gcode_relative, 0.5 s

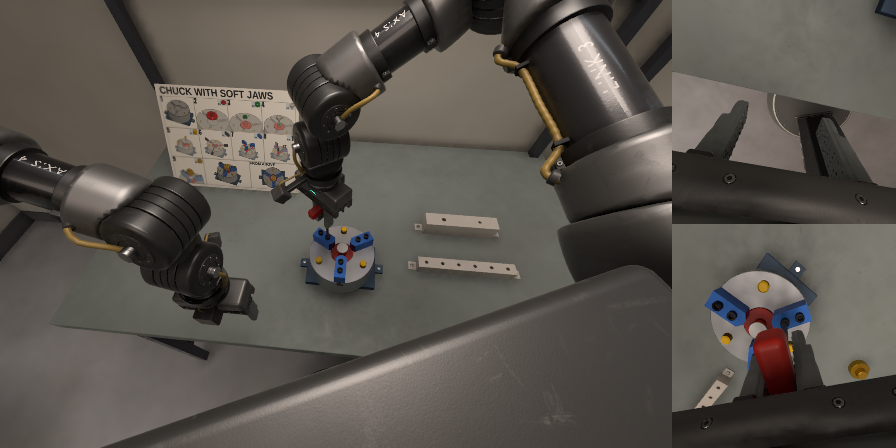R 461 -101 1019, -1 1 -100, 88 48 0, 17. L 332 121 973, 0 0 -100, -38 -92 0, 69. Base. Head -17 56. Camera 119 -21 1510, 54 -17 -82, -30 -96 0

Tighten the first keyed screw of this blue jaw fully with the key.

T1 G91 G1 X3.2 Y0.6 Z-0.9 A0.4 B-0.3 C-25.0 S0.0
